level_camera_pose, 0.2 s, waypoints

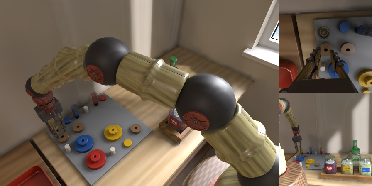R -377 776 551, 0 100 0, 70 0 71, 27. Base. Camera 854, -1 70 72, 100 1 0
R406694388500600500570500571027 B500500500

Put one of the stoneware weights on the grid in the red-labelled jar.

R406694388500600500570500571067
